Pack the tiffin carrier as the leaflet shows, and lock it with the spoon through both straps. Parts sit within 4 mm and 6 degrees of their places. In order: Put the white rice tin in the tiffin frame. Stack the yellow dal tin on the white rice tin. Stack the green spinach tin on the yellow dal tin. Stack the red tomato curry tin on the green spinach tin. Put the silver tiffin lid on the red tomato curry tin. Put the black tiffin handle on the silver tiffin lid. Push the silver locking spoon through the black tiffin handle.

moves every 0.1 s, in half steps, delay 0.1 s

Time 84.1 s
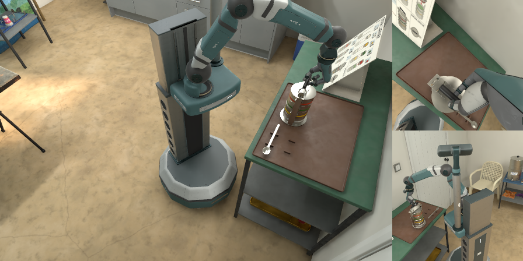C552 R608698467449580530569560460006t516532625i516562627m507545563e529613473

Rt499461499i499536499m500498507
Rt500468497i500530496m500500508
Ri501518496m500500506
Rt500490498m500501504
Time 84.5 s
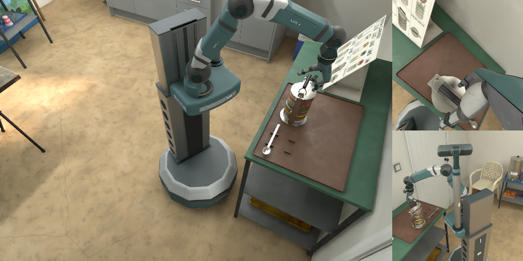C552 R608698467449580530569560460067t516492624i515604624m507543573e529613473

hold
hold
R498484499t500514501i500484501
R498470493t500511501i500482497
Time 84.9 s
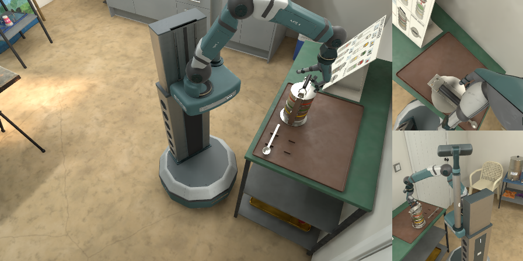C552 R608696467449580530569560460059t515495625i515596625m507544574e528613473

R488474467498500493500t500512500i500484495
R476490437496498486500t500508495i501486483
R464504414494498482500t500511489i501489486
R456516405491498480500t500512484i500495492
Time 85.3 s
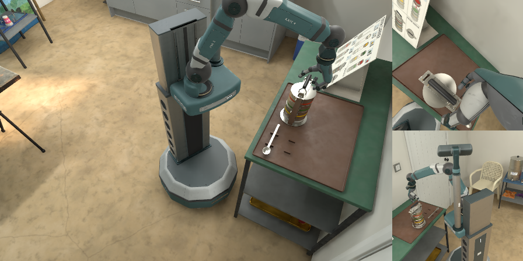C552 R602695452457586527576550458036t516509618i516577609m507544574e521610470

R449530407488496477500t500510486i500498497
R445542412486496479500t499501499
R443554421485498480500t500501503i501495498m500500498
R441564429482498481500t500500499i500499500m499500500
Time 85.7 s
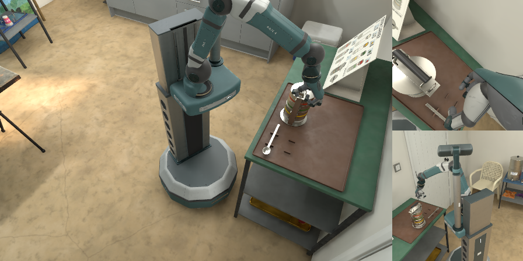C552 R591706434471594517583533456029t515515612i516574607m507544573e510607469

R438572440481498482500t500503497i500498500
R436578448480498484500t501502495i500502500
R438584455481498485500t501502497i500501500m500500501
R439586458480498486500t500499500i500499500
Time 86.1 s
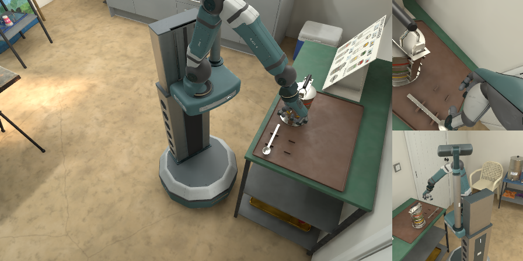C552 R579723424483599503587516453027t516518607i516575607m506544574e507606468

R438586460479500488500t500501499i500501500
R439584461479500488500i500501500
R448576466479500491500
R457566473484500495500
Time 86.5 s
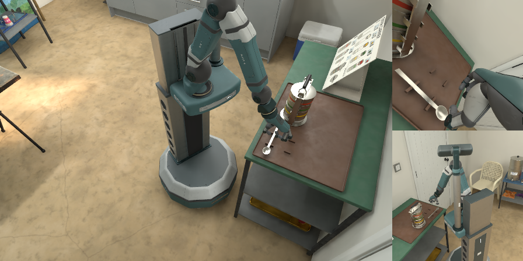C552 R567741416491599489588503452026t516518606i516576607m506544574e513609460

R474550481490500497500
R488534490
R495518496
R498508499
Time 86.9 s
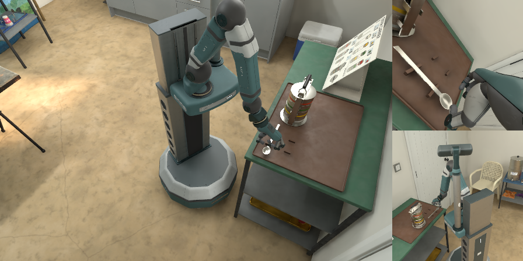C552 R565747414492599485588500452026t516518606i516576607m506544574e518613453

hold
hold
hold
R500512500
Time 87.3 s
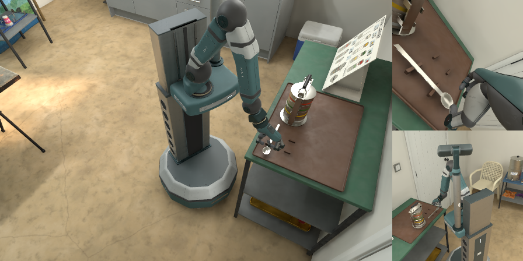C552 R565748414492599485588500452026t516518606i516576607m506544574e518613453

R500526503
R502532501
R502530501t500504500i500495500
R500524500
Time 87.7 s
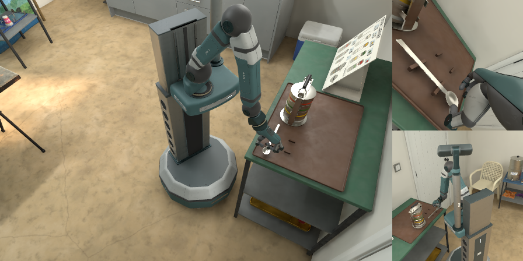C552 R565754414492599486588500452025t516519606i516575607m506544574e524617449

R500518500
R500510500t501502500i501495500
hold
Rt500501500i500495500
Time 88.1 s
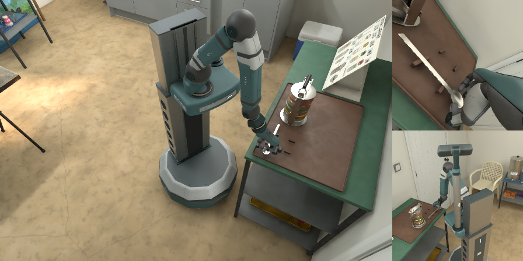C552 R565756414492599485588500452018t517523606i517568607m506544574e526618447

Rt500503500i500495500
R500500500501502498500t500504500
Rt500500499i500499500
R500500500500500500500t500502499i500497499m500500498
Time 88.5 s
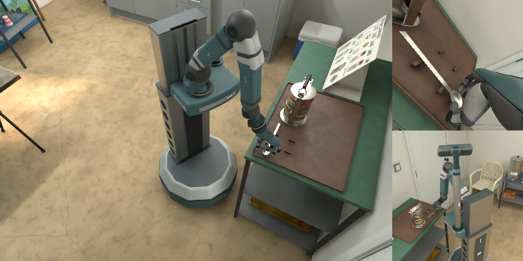C552 R565756414492599486587500451015t517524607i517566608m506543574e526618447

Rt501504499i501496498m500500497
Rm500500497
Ri501495498m500500497
Rt500504498m500500497
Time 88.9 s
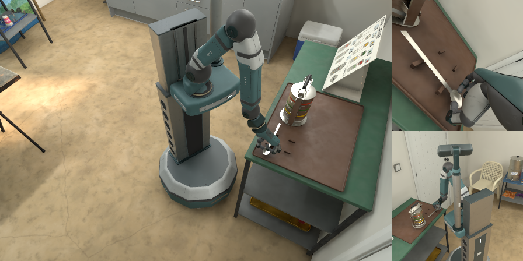C552 R565756414492599486587500451014t517525607i518566608m506544570e526618447

Rm500500497
R498498499m500500497
R498494499
R500486500m500500497
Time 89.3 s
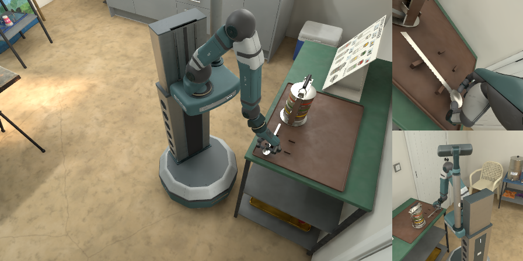C552 R565756414492599486587500451014t517526607i518566608m506544567e525618447

R500472500
R498454499m500500497
R498440499
R502426501501502498500
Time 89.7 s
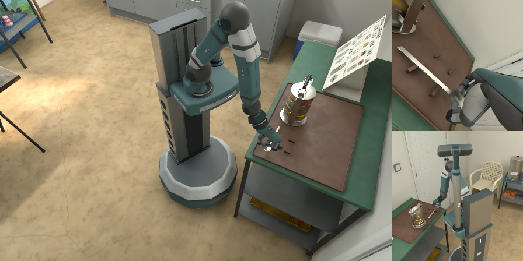C552 R565744414492599486587500451013t517526607i518566608m506544564e518612454

R506416502m500501499
R509414505504504498500
R512414504505506497500
R513412503505506497500
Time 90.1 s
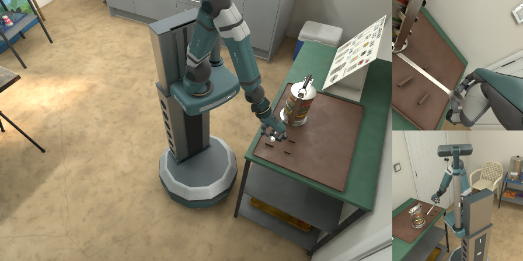C552 R567728415494599488586499449014t518526607i518566608m506545563e503605467

R513412503507506498500
R512414504507506498500
R513416503505506497500
R512426504505506497500
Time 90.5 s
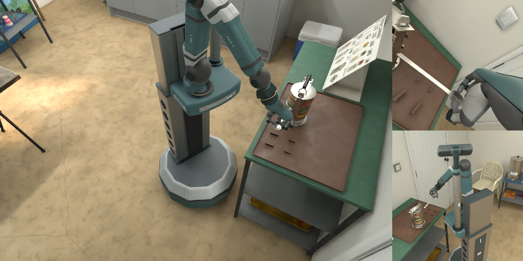C552 R570709416496600493584500445014t518526607i518566608m506545563e491604477

R510440503505504497500
R509456502504504498500
R504470501
R502484501
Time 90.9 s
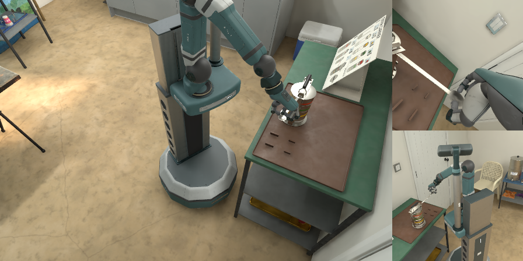C552 R571698417497600496582500443014t518526607i518566608m506545563e487604481

hold
hold
hold
hold
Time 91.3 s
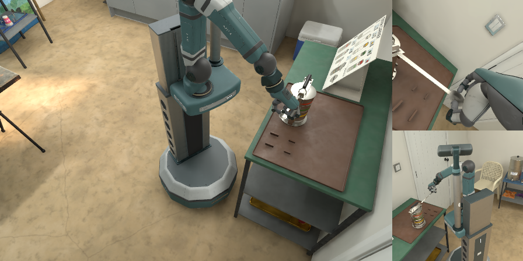C552 R572698417497600496582500443014t518526607i518566608m506545563e486604481

R503508503501502498500
R503516505503504497500
R505516507504504498500
R507512508
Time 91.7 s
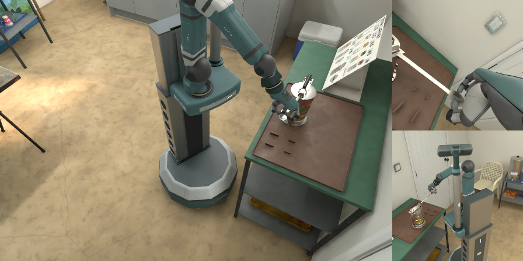C552 R572700418498600498581500441014t518526607i518566608m506545563e487604480

R507508508501500498500
R505506509501500498500
R504504508
hold
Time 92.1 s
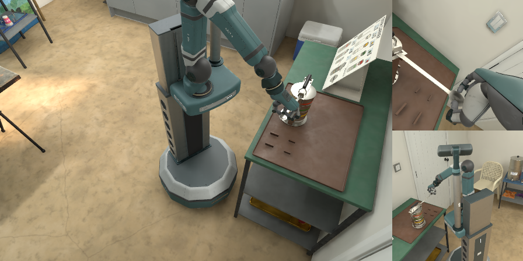C552 R573702419499600499581500441014t518526607i518566608m506545563e488604480

hold
hold
hold
R503500503501500498500t499502499
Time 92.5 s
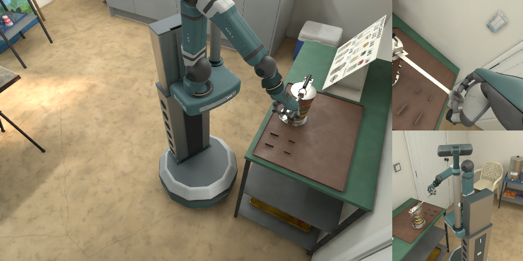C552 R573702419499600499581500441014t518526607i518566608m506545563e488604480

R505502504
R506504505
R505504507501500498500
R503502505
